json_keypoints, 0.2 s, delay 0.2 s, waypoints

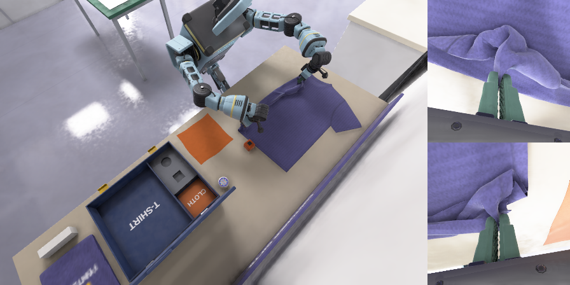R 572 -235 853, -45 -1 -89, -1 -100 1, 5. L 623 225 880, -27 1 -96, 0 -100 -1, 5. Base. Camera 957 -749 1850, -37 26 -89, 68 73 -6
{"right": {"points": [626.3, -234.2, 959.7, 571.8, -222.7, 852.7, 571.6, -247.5, 852.9]}, "left": {"points": [655.8, 224.5, 995.3, 622.9, 213.0, 879.8, 622.9, 237.5, 879.9]}, "base": [0.0, 0.0, 0.000]}

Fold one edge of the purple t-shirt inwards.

{"right": {"points": [642.9, -234.0, 951.7, 588.7, -218.5, 844.5, 588.6, -252.2, 845.0]}, "left": {"points": [685.4, 224.3, 965.6, 656.2, 208.4, 849.1, 656.2, 241.9, 849.3]}, "base": [-0.1, 0.5, 0.000]}
